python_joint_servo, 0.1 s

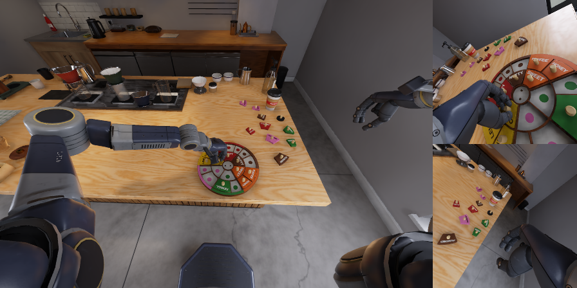R joints 70 76 -40 85 66 -99 -2, 484 -464 1221, 0 0 -100, 100 0 0, 20, tips 15 29 124, 24 64 125, 6 64 125, -10 40 66, -21 39 60. L joints 28 89 -111 95 69 -35 29, 490 5 983, 0 0 -100, -64 77 0, 8, tips 15 -35 125, 25 -57 126, 6 -58 125, -9 -40 65, -21 -39 59. Torso joints 675. Base. Camera 111 1 1533, 65 2 -76, 3 -100 0
right.servo_j([1.228, 1.326, -0.699, 1.486, 1.148, -1.728, -0.036])
right.gripper.move(0.020)
right.move_thumb(0.015, 0.029, 0.124)
right.move_index(0.024, 0.064, 0.125)
right.move_middle(0.006, 0.064, 0.125)
right.move_ring(-0.010, 0.040, 0.066)
right.move_little(-0.021, 0.039, 0.060)
left.servo_j([0.496, 1.554, -1.938, 1.652, 1.210, -0.603, 0.498])
left.gripper.move(0.008)
left.move_thumb(0.015, -0.035, 0.125)
left.move_index(0.025, -0.057, 0.126)
left.move_middle(0.006, -0.058, 0.125)
left.move_ring(-0.009, -0.040, 0.065)
left.move_little(-0.021, -0.039, 0.059)
torso.move(0.675)
base.move(0.000, 0.000, 0.000)

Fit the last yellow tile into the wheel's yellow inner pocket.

right.move_ring(-0.010, 0.041, 0.066)
left.gripper.move(0.015)
left.move_thumb(0.015, -0.032, 0.125)
left.move_index(0.024, -0.061, 0.126)
left.move_middle(0.006, -0.061, 0.125)
left.move_ring(-0.010, -0.040, 0.065)
left.move_little(-0.021, -0.039, 0.058)
